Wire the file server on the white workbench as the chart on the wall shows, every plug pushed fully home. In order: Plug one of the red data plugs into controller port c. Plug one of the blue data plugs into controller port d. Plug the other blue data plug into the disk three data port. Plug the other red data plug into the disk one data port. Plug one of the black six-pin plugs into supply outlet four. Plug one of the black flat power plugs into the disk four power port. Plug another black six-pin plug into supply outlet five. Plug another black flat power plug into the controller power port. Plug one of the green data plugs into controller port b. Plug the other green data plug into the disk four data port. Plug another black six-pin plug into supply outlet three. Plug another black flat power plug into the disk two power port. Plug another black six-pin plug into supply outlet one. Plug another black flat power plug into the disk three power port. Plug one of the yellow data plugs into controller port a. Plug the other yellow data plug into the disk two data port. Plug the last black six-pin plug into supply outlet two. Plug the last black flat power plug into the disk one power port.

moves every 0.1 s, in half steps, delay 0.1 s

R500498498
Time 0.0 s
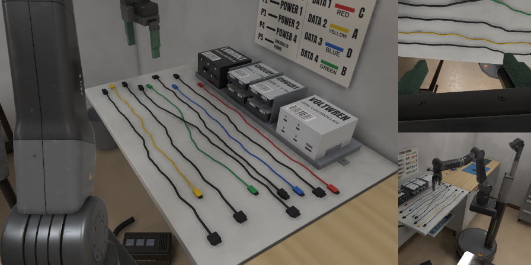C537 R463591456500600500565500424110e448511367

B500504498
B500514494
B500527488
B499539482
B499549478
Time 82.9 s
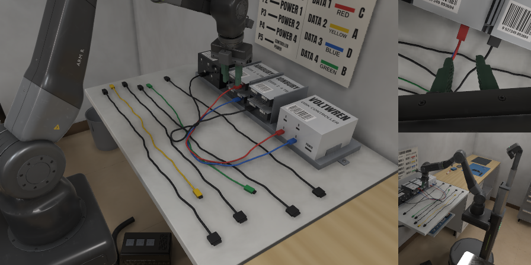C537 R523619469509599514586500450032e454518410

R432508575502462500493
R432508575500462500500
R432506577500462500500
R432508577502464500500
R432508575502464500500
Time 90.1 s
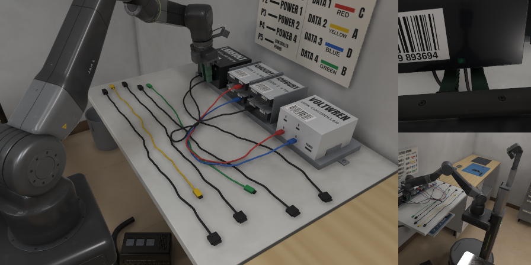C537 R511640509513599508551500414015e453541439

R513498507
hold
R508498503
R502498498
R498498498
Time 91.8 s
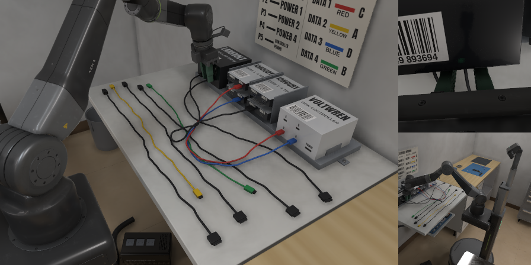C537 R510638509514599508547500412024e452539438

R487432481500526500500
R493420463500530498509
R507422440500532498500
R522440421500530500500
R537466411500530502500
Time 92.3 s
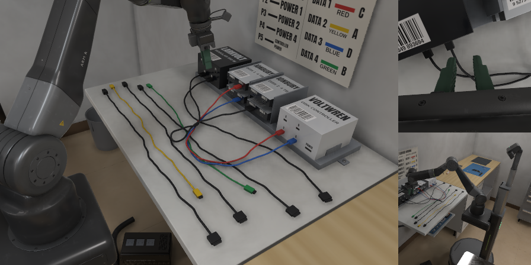C537 R511620497517598504521500402025e448527426

R545488405500530500500
R550500404500530500500
R550502402500530500500
R552504402498530500500
R552504404498530500500
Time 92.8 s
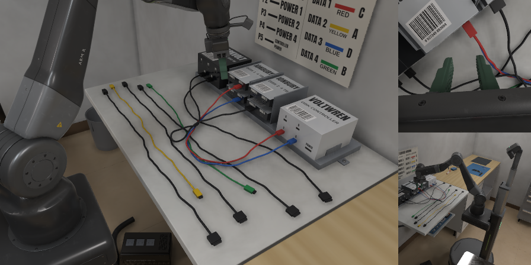C537 R525619471517599499492500400033e454521415

R550504404500532500500
R550502404500532500500
R550504404498530500500
R552506404498530498500
R552504404500530498500
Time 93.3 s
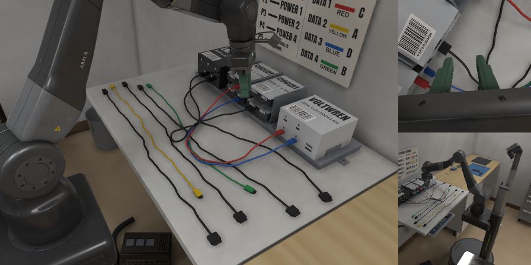C537 R539621445516599494463500407033e461519405

R550502404500530500500
R550504404500530500500
R549506406498530500500
R549504406498530500500
R551504406500530498500
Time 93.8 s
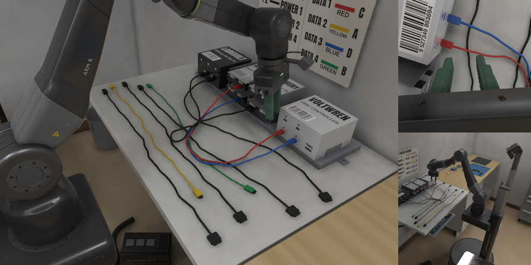C537 R553623418513599489438500421033e470520396

R550504404500530498500
R549506406498530500500
R549510406498530500500
R547520407500530500500
R545532411500530500500
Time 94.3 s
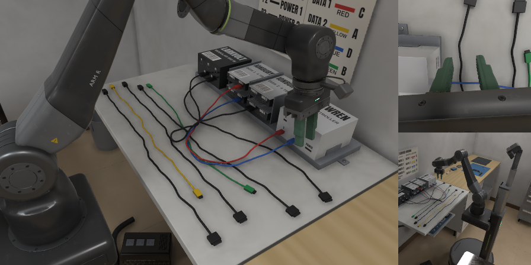C537 R568626392509599486418500443033e481525387

R540546421498530498500
R531558434498530498500
R522554454500528500500
R512536473500522500500
R503520488498514498500
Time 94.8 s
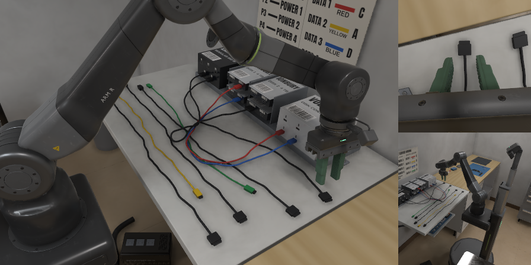C537 R576639377505599484406499466033e493535382

hold
R498500500
R498498500500500500500
hold
R498504500
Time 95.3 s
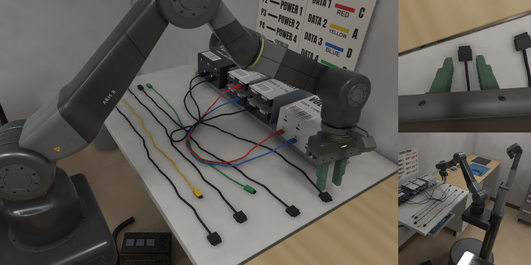C537 R576640376505598483405500469033e494535382

R498514500
R498526500
R498534500500498500500
R496530500
R496520500
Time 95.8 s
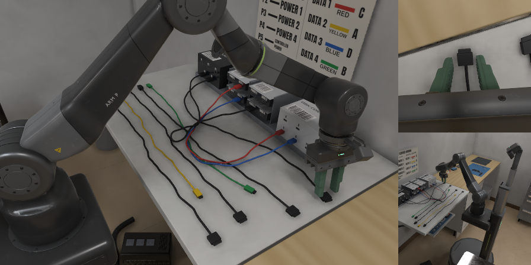C537 R576647376505598483405500468033e496538383

R498510500
hold
hold
R496498502500500500467
hold
R498498500
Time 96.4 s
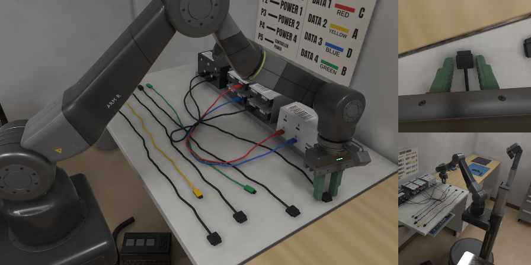C537 R576649376505598483405500468033e497539383

hold
hold
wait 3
R496498504
hold
hold
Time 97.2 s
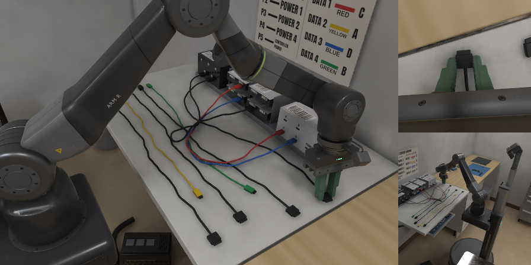C537 R576649376505598483405500468023e497539383

hold
R498492500
R496486500
R496476498500490500500
R494466498500480500500
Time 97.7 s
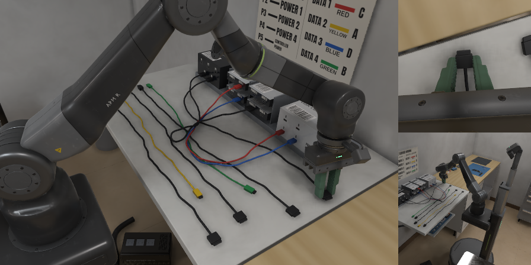C537 R576646376506598483406500465023e495537383

R492458499500470500500
R492454501500464500500
R492454503500462500500
R492456505500462500500
R489456511500464500500
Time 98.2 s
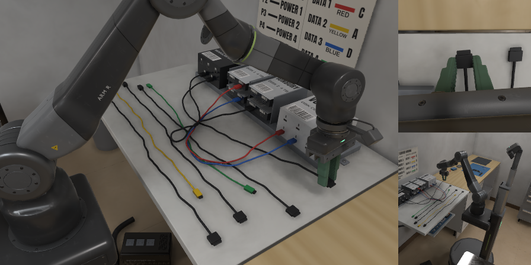C537 R574635377511598486423500436023e488530381

R487458515500464500500
R485460519500462500500
R482464523502462500500
R482470529500462502500
R481476535500462502500
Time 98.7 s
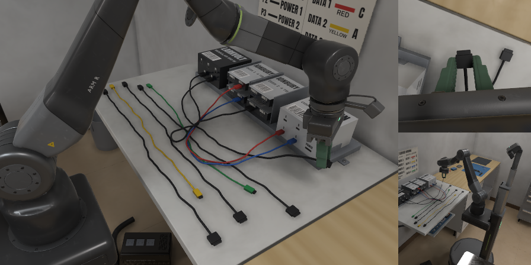C537 R570625382515598491451500413023e481523381

R479482539500462500500
R479486539500462500500
R481492539500464500500
R483498541502464500500
R485504541502462500500
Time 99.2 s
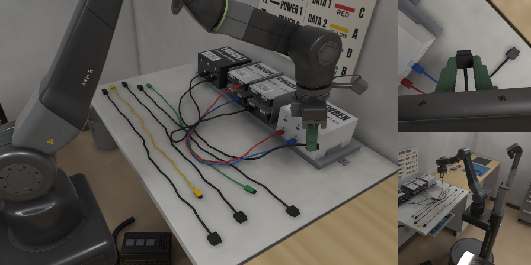C537 R566622393517599497484500401023e475520383

R489512539500462500500
R493520536500462500500
R498528532500462500500
R502532526500462500500
R508536521500462500500
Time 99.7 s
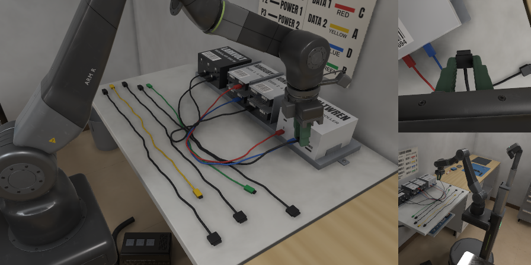C537 R565629403517599503521499402023e477522387

R511538515500464500500
R511536511502464500500
R509532509502470500500
R508528507500478500500
R506518504500488498500
